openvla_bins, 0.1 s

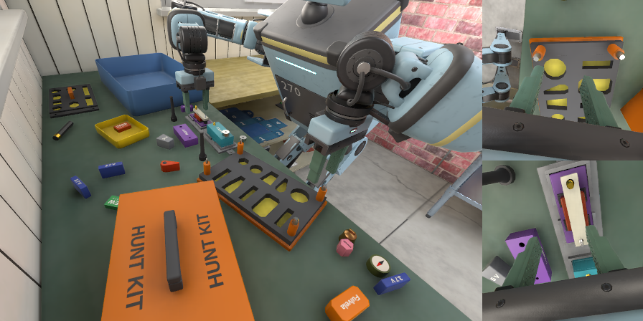R -152 -181 769, -7 79 61, 83 -29 47, 55. L 163 21 448, -6 78 62, -83 31 -47, 45. Base. Camera 419, 7 -78 -62

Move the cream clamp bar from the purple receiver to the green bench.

130 126 133 128 128 128 126 128 128 128 128 128 128 105 128 128 128
